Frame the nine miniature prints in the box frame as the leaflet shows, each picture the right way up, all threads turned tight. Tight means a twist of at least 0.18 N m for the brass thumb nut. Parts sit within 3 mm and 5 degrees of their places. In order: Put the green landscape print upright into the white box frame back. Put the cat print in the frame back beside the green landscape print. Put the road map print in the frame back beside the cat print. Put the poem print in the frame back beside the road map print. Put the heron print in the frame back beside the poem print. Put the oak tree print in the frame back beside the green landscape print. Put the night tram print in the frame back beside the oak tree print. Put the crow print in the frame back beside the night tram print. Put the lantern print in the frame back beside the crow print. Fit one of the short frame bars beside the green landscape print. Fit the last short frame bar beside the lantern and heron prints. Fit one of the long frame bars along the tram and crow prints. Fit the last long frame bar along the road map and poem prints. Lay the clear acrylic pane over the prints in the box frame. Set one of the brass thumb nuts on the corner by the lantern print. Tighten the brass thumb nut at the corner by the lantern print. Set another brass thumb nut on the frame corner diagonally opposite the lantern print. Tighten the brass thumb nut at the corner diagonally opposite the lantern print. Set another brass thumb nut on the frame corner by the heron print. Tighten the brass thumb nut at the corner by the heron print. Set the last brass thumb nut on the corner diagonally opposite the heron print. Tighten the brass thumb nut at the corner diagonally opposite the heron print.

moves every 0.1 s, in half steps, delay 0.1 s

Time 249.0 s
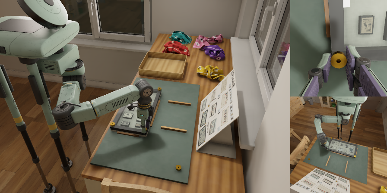C536 R501712474500600500537500593023e417664443

R500500500500622500500
R500500500500622500500
R500500500500620500500
R500500500500622500500
R500500500500622500500
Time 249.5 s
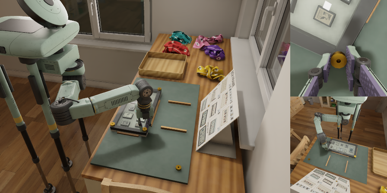C536 R501712474500600500599500511023e416659444

R500500500500622500500
R500500500500622500500
R500500500500620500500
R500500500500620500500
R500500500500624500500
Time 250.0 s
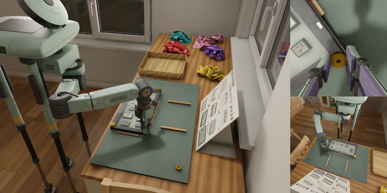C536 R501712474500600500557500418023e415652445

R500500500500622500500
R500500500500620500500e500478506
R500500500500622500500e501506497
R500500500500622500500
R500500500500622500500e502504499
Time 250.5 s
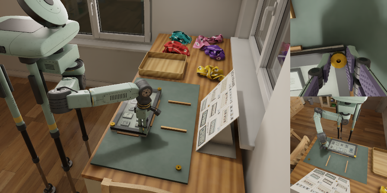C536 R501712474500600500454500411023e415646447

R500500500500622500500e502502499
R500500500500622500500
R500500500500622500500e502504499
R500500500500620500500
R500500500502620499500e500488504
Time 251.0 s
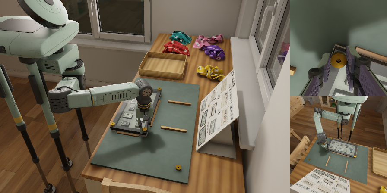C536 R501712474500600499400500499023e415646447

R500500500502620499500
R500500500500604500500
R500500500500578500510
R500500500500546500508
hold
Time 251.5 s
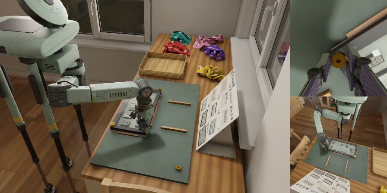C536 R501712474500600500436500576028e415640449

hold
R500500500500490500500
R500500500500452500500
R500500500500408500500
R500500500500382500500e503540486
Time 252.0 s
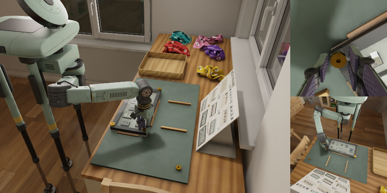C536 R501712475500600500423500563032e415641449

R500500500500378500500
R502500499500380500500
R500500500500380500500
R500502500500380500500
R500502500500378500500
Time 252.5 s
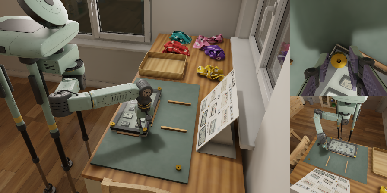C536 R501712474500600500408500462032e415650446

R500500500500378500500
R500500500500378500500
R500500500500376500500
R500500500499380498500e504534494
R501500502500380500500
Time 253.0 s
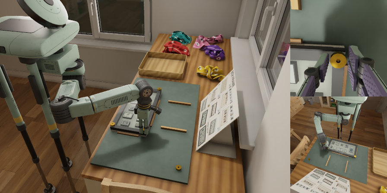C536 R501712474500600500491500400032e416657444

R500500500500378500500
R500500500500380500500
R500500500500380500500
R500500500500378500500
R500502500500376500500
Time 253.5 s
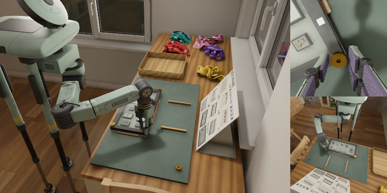C536 R501712474500600500584500446032e417663443

R500500500500378500500e500498500
R500500500500378500500e496482502
R500500500500382500500
R500500500500378500500
R500500500500376500500
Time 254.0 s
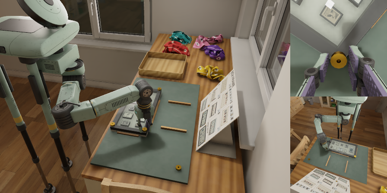C536 R501712475500600500588500548032e417663443

R500500500500382500500e498490501
R500500500500398500500
R500500500499422498485e498492501
R500500500500456500500
R500500500500482500500
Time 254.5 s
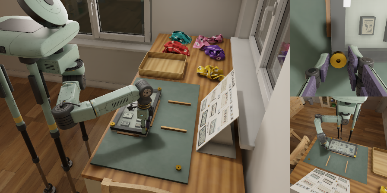C536 R501712475500600500519500598027e417664443

hold
hold
hold
R500500500500500500490
hold
hold
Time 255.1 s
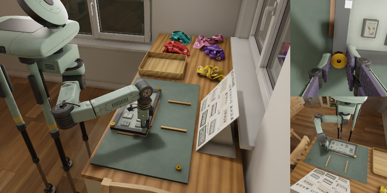C536 R501712474500600500516500599023e417664443

hold
hold
R501500502500550500500
R501500502500598500500
R501500502500620500500
R500500500500620500500
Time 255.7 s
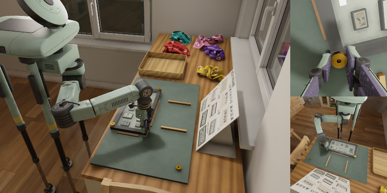C536 R501712474500600500557500582023e417662443

R500500500500620500500
R500500500500622500500
R503500501500622500500
R503500501500622500500
R502500499500622500500
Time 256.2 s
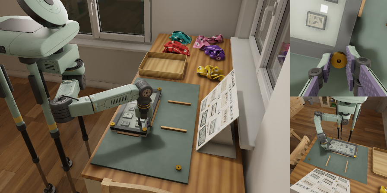C536 R500712474500600500599500488023e416656444

R502500499500620500500
R502500499500622500500
R502500499500624500500
R502500499500622500500
R502500499500622500500e499492503
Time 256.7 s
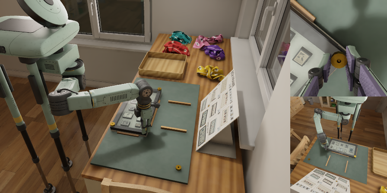C536 R501712475500600500535500406023e415648446

R502500499500620500500
R502500499500622500500e499494503
R500500500500622500500e499504498
R499500498500620500500
R499500498500610500500e500486504
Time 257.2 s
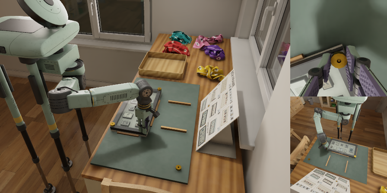C536 R501712475500600500434500425023e415646447

R499500498500588500500e501508497
R499500498500552500500e501522493
R498500501500522500500
hold
hold
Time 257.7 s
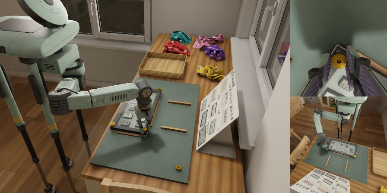C536 R501712474501600500405501468023e415648446

R498500501501534502500
R498500501501568502500
R499500503500586500500e502490504
R501500502500586500500e501510497
R501500502500588500500
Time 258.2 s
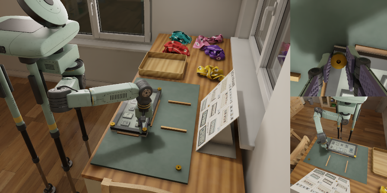C536 R501712474500600499401500512024e415645447

R501500502502590499500
R500500500500586500500e499480507
R498500501500580500500
R500500500501552502500
R501498502500520500500
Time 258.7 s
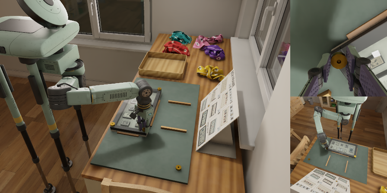C536 R500712474500600499435501576024e415643448

hold
hold
R503498501502500499511
hold
hold
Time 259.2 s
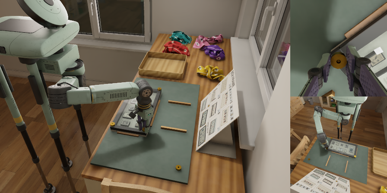C536 R501712474500600500438500578026e415642448

hold
R500498500
R500484500
R502470495500496500500
R517464473500478500500
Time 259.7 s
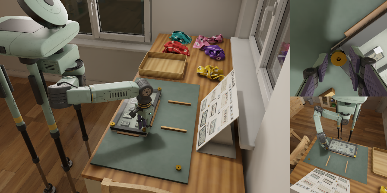C536 R501710474500600500437500578035e415642449

R538468450500454500500
R556482425500432500500
R567494412500418500500
R571500404497412499500
R571502404497410499500
